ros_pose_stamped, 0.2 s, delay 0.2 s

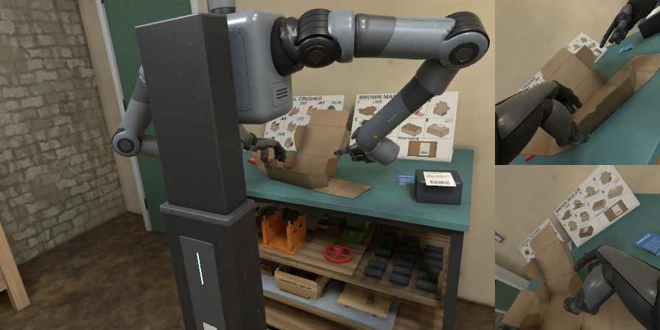R 463 -164 134, 21 94 -27, 95 -26 -18, 36, tips 17 10 124, 27 83 125, 6 44 75, -13 40 67. L 391 79 95, 34 -9 -94, -86 38 -34, 43, tips 17 -18 124, 26 -78 125, 6 -76 125, -15 -77 121. Base. Camera -665 -506 482, 79 53 -30, 53 -84 -10
right_pose: {position: {x: 0.4635, y: -0.1636, z: 0.1341}, orientation: {x: -0.665, y: -0.439, z: -0.434, w: 0.420}}
right_gripper: {position: 0.0364}
right_thumb: {thumb_x: 0.0168, thumb_y: 0.0102, thumb_z: 0.1236}
right_index: {index_x: 0.0268, index_y: 0.0825, index_z: 0.1249}
right_middle: {middle_x: 0.0056, middle_y: 0.0437, middle_z: 0.0749}
right_ring: {ring_x: -0.0131, ring_y: 0.0402, ring_z: 0.0669}
left_pose: {position: {x: 0.3912, y: 0.0794, z: 0.0949}, orientation: {x: -0.541, y: 0.822, z: -0.131, w: 0.119}}
left_gripper: {position: 0.0428}
left_thumb: {thumb_x: 0.0171, thumb_y: -0.0179, thumb_z: 0.1236}
left_index: {index_x: 0.0264, index_y: -0.0779, index_z: 0.1249}
left_middle: {middle_x: 0.0056, middle_y: -0.0764, middle_z: 0.1247}
left_ring: {ring_x: -0.0153, ring_y: -0.0769, ring_z: 0.1214}
base: {forward: 0.0000, left: 0.0000, turn_left: 0.000}

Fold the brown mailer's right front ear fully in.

right_thumb: {thumb_x: 0.0169, thumb_y: 0.0100, thumb_z: 0.1236}
right_index: {index_x: 0.0267, index_y: 0.0827, index_z: 0.1249}
right_middle: {middle_x: 0.0056, middle_y: 0.0437, middle_z: 0.0754}
right_ring: {ring_x: -0.0131, ring_y: 0.0396, ring_z: 0.0665}
left_pose: {position: {x: 0.3953, y: 0.0780, z: 0.0836}, orientation: {x: -0.541, y: 0.822, z: -0.131, w: 0.119}}
left_gripper: {position: 0.0341}
left_thumb: {thumb_x: 0.0171, thumb_y: -0.0209, thumb_z: 0.1236}
left_index: {index_x: 0.0261, index_y: -0.0711, index_z: 0.1244}
left_middle: {middle_x: 0.0056, middle_y: -0.0728, middle_z: 0.1247}
left_ring: {ring_x: -0.0149, ring_y: -0.0728, ring_z: 0.1213}
